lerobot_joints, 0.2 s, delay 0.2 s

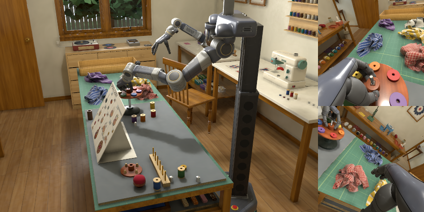R joints 85 68 -63 108 76 -84 -1, 439 -364 318, 0 0 -100, 97 26 0, 96, tips 15 -12 123, 21 106 124, 4 106 125, -13 107 122, -28 104 102. L joints 17 60 -61 50 80 -56 -6, 631 9 166, -23 -40 -89, -86 51 -1, 27, tips 15 -25 124, 24 -67 125, 7 -67 125, -10 -43 56, -22 -42 51. Torso joints 726. Base. Camera 300 1837 841, 7 -92 -39, -100 -7 -2
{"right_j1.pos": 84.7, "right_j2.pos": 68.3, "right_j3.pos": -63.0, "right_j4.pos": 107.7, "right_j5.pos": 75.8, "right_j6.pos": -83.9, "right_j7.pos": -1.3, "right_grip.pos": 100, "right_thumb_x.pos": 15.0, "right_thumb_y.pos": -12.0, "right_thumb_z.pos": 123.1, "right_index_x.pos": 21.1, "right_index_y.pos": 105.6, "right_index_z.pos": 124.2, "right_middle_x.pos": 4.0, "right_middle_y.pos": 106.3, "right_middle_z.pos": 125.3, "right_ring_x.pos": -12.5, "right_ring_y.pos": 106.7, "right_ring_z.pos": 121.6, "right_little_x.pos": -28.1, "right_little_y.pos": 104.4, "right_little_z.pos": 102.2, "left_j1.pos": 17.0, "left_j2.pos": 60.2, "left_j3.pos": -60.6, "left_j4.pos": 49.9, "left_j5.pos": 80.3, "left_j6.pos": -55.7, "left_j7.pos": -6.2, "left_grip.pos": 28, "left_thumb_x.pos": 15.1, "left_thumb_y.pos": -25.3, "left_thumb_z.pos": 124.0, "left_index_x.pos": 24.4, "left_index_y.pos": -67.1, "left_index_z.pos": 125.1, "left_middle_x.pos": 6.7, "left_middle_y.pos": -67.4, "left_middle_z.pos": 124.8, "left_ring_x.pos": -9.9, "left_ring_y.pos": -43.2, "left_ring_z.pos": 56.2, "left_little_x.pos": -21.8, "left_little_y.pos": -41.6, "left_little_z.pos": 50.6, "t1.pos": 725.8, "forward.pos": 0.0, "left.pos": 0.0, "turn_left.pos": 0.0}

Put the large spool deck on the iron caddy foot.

{"right_j1.pos": 84.8, "right_j2.pos": 68.3, "right_j3.pos": -62.9, "right_j4.pos": 107.8, "right_j5.pos": 75.9, "right_j6.pos": -84.0, "right_j7.pos": -1.3, "right_grip.pos": 100, "right_thumb_x.pos": 14.9, "right_thumb_y.pos": -12.0, "right_thumb_z.pos": 123.1, "right_index_x.pos": 21.1, "right_index_y.pos": 105.6, "right_index_z.pos": 124.3, "right_middle_x.pos": 3.9, "right_middle_y.pos": 106.3, "right_middle_z.pos": 125.3, "right_ring_x.pos": -12.6, "right_ring_y.pos": 106.7, "right_ring_z.pos": 121.6, "right_little_x.pos": -28.2, "right_little_y.pos": 104.3, "right_little_z.pos": 102.2, "left_j1.pos": 11.0, "left_j2.pos": 58.0, "left_j3.pos": -57.1, "left_j4.pos": 35.8, "left_j5.pos": 86.9, "left_j6.pos": -54.4, "left_j7.pos": -24.3, "left_grip.pos": 13, "left_thumb_x.pos": 18.9, "left_thumb_y.pos": -44.5, "left_thumb_z.pos": 118.9, "left_index_x.pos": 22.7, "left_index_y.pos": -57.5, "left_index_z.pos": 122.3, "left_middle_x.pos": 6.1, "left_middle_y.pos": -56.7, "left_middle_z.pos": 120.5, "left_ring_x.pos": -10.1, "left_ring_y.pos": -42.6, "left_ring_z.pos": 55.8, "left_little_x.pos": -21.3, "left_little_y.pos": -41.2, "left_little_z.pos": 51.4, "t1.pos": 725.7, "forward.pos": 0.0, "left.pos": 0.1, "turn_left.pos": 0.0}
